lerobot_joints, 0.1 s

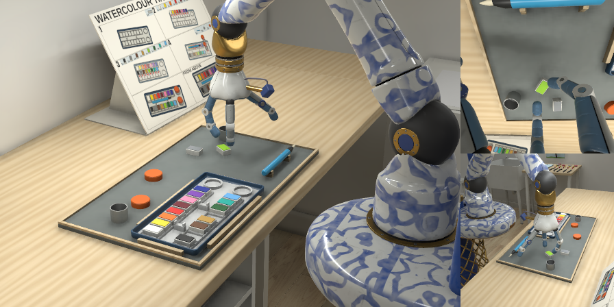R joints 17 34 -8 95 5 52 -84, 512 -196 50, -1 -1 -100, 54 84 -1, 100, tips 0 -112 126, 24 14 147, -30 17 147. Torso joints 528. Base. Camera -178 1164 716, 41 -81 -42, -89 -45 0
{"j1.pos": 17.4, "j2.pos": 34.3, "j3.pos": -7.9, "j4.pos": 94.7, "j5.pos": 5.1, "j6.pos": 51.6, "j7.pos": -84.3, "grip.pos": 70, "thumb_x.pos": 0.0, "thumb_y.pos": -111.7, "thumb_z.pos": 126.1, "index_x.pos": 24.2, "index_y.pos": 14.1, "index_z.pos": 147.0, "middle_x.pos": -29.7, "middle_y.pos": 17.2, "middle_z.pos": 147.2, "t1.pos": 527.5, "forward.pos": 0.0, "left.pos": 0.0, "turn_left.pos": 0.0}

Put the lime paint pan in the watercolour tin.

{"j1.pos": 17.5, "j2.pos": 36.0, "j3.pos": -7.7, "j4.pos": 95.0, "j5.pos": 5.3, "j6.pos": 49.6, "j7.pos": -83.9, "grip.pos": 70, "thumb_x.pos": 0.0, "thumb_y.pos": -112.0, "thumb_z.pos": 126.0, "index_x.pos": 24.2, "index_y.pos": 14.0, "index_z.pos": 147.0, "middle_x.pos": -29.4, "middle_y.pos": 17.1, "middle_z.pos": 147.1, "t1.pos": 527.5, "forward.pos": 0.0, "left.pos": 0.0, "turn_left.pos": 0.0}
